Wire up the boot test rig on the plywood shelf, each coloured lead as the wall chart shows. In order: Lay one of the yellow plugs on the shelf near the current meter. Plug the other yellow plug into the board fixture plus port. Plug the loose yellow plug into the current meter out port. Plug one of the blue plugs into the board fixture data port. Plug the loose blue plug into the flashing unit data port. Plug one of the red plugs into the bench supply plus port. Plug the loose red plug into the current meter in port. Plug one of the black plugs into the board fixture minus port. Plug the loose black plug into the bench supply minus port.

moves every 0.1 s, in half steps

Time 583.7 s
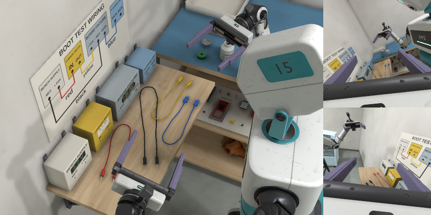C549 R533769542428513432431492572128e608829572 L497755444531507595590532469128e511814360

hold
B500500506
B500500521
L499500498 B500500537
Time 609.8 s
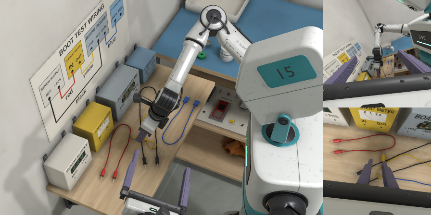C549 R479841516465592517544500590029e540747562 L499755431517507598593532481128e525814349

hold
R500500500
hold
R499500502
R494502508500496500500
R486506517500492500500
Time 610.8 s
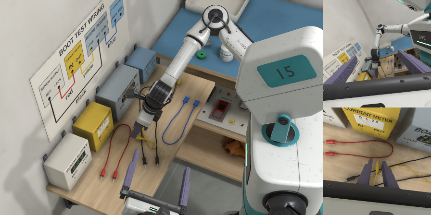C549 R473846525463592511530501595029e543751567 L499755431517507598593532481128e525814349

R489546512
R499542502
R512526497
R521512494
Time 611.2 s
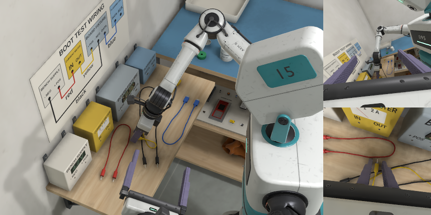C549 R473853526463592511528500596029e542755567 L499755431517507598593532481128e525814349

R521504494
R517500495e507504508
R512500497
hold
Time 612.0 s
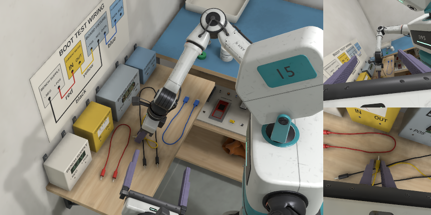C549 R476854525463592511528500596012e543755569 L499755431517507598593532481128e525814349

hold
hold
hold
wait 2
R500492500
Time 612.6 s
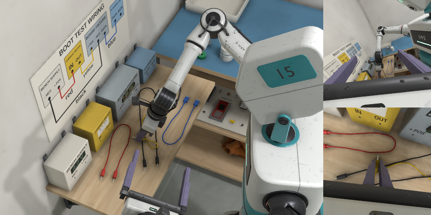C549 R476854525463592511528500596011e543755569 L499755431517507598593532481128e525814349

R498478501500502500500
R491458498501506502500
R480446497501508502500
R453450497504514505500
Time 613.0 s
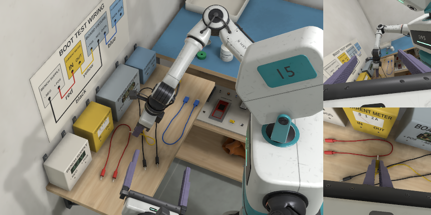C549 R473844525462592513533500594011e544751568 L499755431517507598593532481128e525814349

R432468497505518509500
R435500500505516509500
R451526504502512506500e465524475
R469530507501506504500e479530492
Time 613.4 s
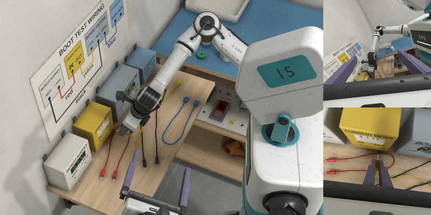C549 R461845525460589520543500590011e536752560 L499755431517507598593532481128e525814349

R481520508e489522499
R491510505
hold
hold
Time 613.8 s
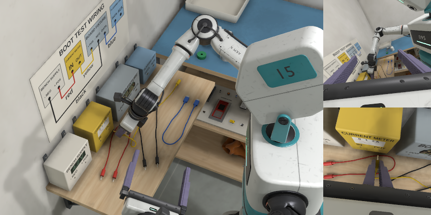C549 R459847526459589520543500590011e535755560 L499755431517507598593532481128e525814349

hold
R499500502
R495498504498502501500
R493498506
R493500506
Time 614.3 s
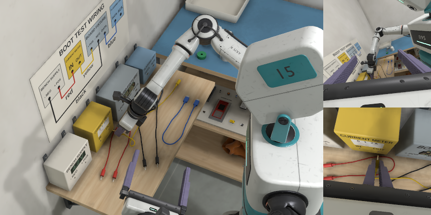C549 R458847527459589519544501590011e535755560 L499755431517507598593532481128e525814349

R495500504
hold
hold
hold
R509500495
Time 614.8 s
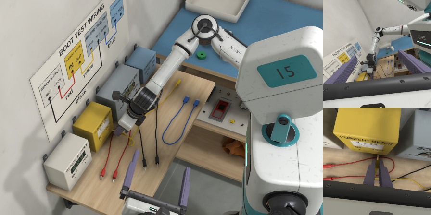C549 R457847527459589520544501590011e535755560 L499755431517507598593532481128e525814349

R517500493
R513502494
R504504499
R500506500
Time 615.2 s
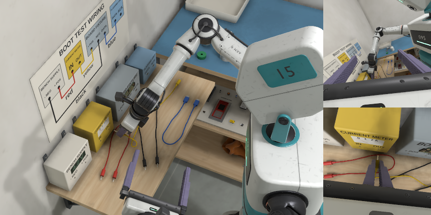C549 R460847526459589520544501590011e535754561 L499755431517507598593532481128e525814349

hold
hold
hold
hold
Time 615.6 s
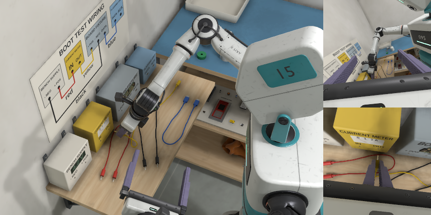C549 R460848526459589520544501590011e535755561 L499755431517507598593532481128e525814349

R494498502
R492498502500498500500
hold
hold
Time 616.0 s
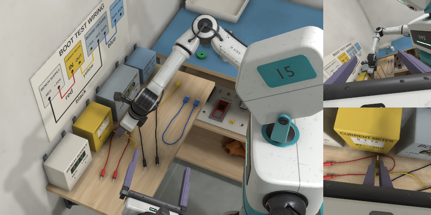C549 R459848526459589519543501590011e535755560 L499755431517507598593532481128e525814349

hold
R509500495
R516500491
R513494494
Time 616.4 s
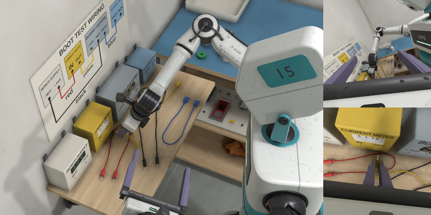C549 R461847525458589519543501590011e535754561 L499755431517507598593532481128e525814349

R506490498
R500492500
hold
hold
hold
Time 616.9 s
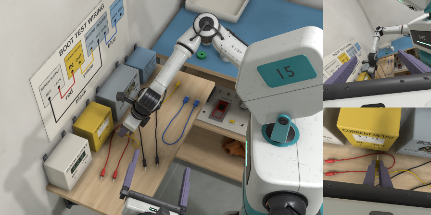C549 R461846525459589519543501590011e536753561 L499755431517507598593532481128e525814349

R496502501502500499500
R490502503
R488502503
R489500505
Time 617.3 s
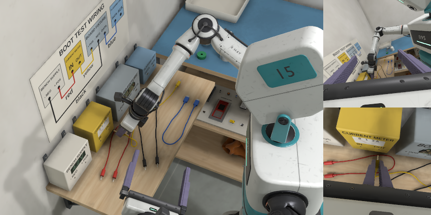C549 R459847526459589520543500590011e535754560 L499755431517507598593532481128e525814349

R491500505
R492500507
R493500504
hold
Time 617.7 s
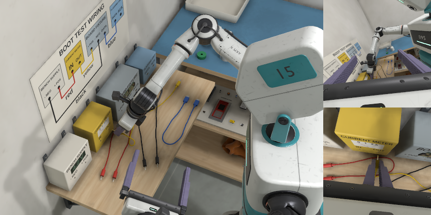C549 R457846527459589520543500590011e535754560 L499755431517507598593532481128e525814349

hold
R502498499
R509498495
R517500493
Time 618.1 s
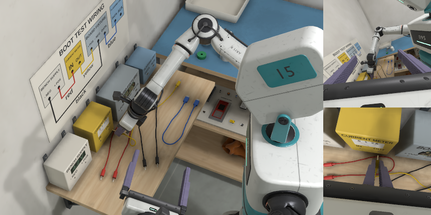C549 R458846526459589520543500590011e535754560 L499755431517507598593532481128e525814349

R513508496
R504514499
R500512500
hold
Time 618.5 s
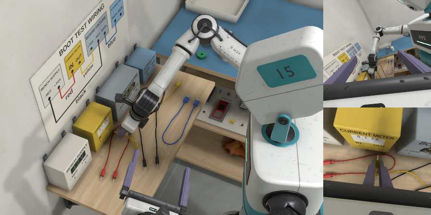C549 R460848526459589520543500590011e535754560 L499755431517507598593532481128e525814349

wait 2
R498502501
R495502504498502501500
R495500504
hold
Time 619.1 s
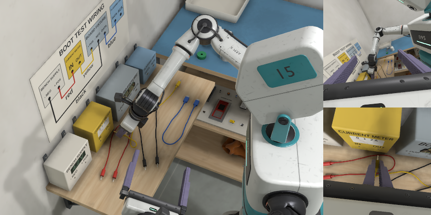C549 R459849526459589520544501590011e535755560 L499755431517507598593532481128e525814349

hold
R509500495
R516498491
R513488494
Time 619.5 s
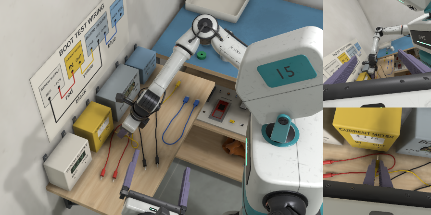C549 R461848525459589520544501590011e535754560 L499755431517507598593532481128e525814349

R504482499
R500486500
hold
hold
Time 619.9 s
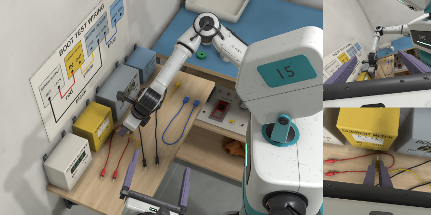C549 R461846525459589520544501590011e536753561 L499755431517507598593532481128e525814349

hold
R498500499
R494500500500498500500
R490500501502498499500
R488502503
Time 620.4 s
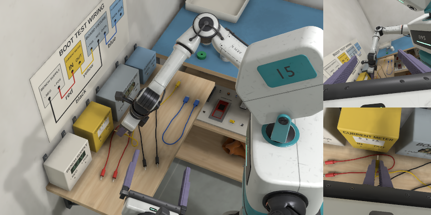C549 R460846525459589520543500590011e535753560 L499755431517507598593532481128e525814349

R491502505e499510504
R491500505
R489498505
R490498503
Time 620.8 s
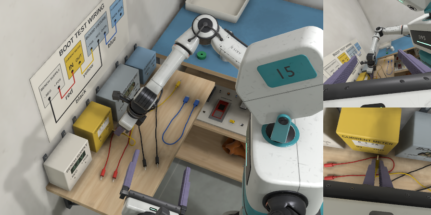C549 R458846526459589520543500590011e535754560 L499755431517507598593532481128e525814349

R493500504
R492500507
R492500507498500501500
R493500504
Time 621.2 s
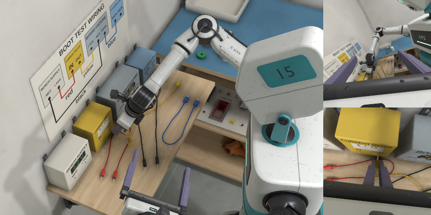C549 R456846528459589519543500590011e535755560 L499755431517507598593532481128e525814349

R495498504
hold
hold
hold
R508504498
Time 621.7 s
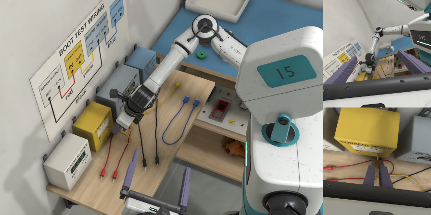C549 R455845528459589519543501590011e535755560 L499755431517507598593532481128e525814349

R517506493
R522506489
R522506489
R513504494
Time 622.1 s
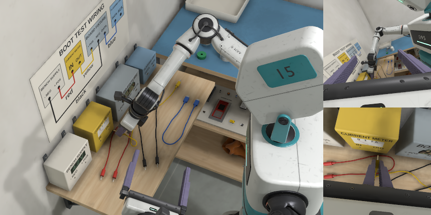C549 R460847526458589519543501590011e536754561 L499755431517507598593532481128e525814349

hold
hold
R507502496
R514506492
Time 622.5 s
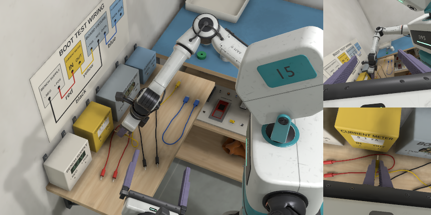C549 R461847526459589519543501590011e536754561 L499755431517507598593532481128e525814349

R526510488
R531514485
R528518488
R520522490
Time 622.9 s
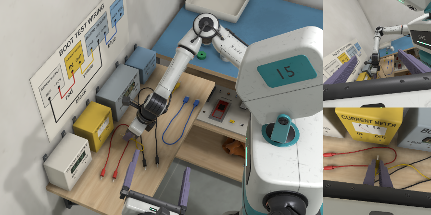C549 R466850523458589519543501590011e536754561 L499755431517507598593532481128e525814349

R511520495
R506516498500500500518
hold
hold
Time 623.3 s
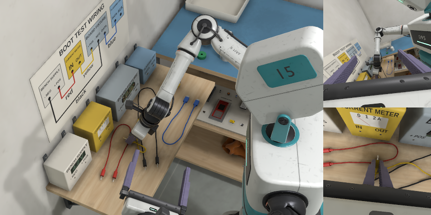C549 R468853522458589519543500590017e535755561 L499755431517507598593532481128e525814349

hold
hold
R500494500
R501484498
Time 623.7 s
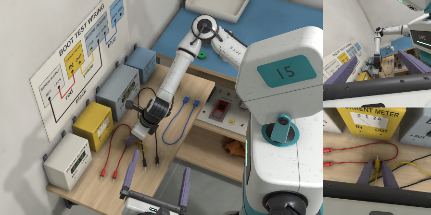C549 R468853522458589519543501590029e535755561 L499755431517507598593532481128e525814349

R509468495499500498500
R517458493498500494500
R526456488498500492500
R531462485497500490500
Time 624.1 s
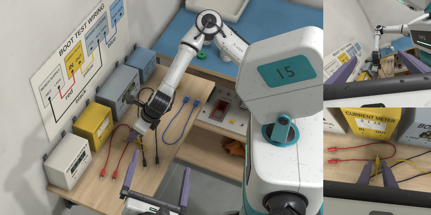C549 R471845520461590518543500590029e538750561 L499755431517507598593532481128e525814349

R525472486498500492500
R516484491498502494500
R508494498
R502498499
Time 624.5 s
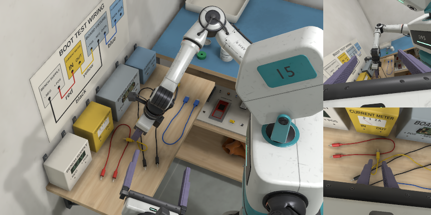C549 R475841518465592517544500590029e540747562 L499755431517507598593532481128e525814349

hold
hold
hold
R499498504
R498496513501502502500
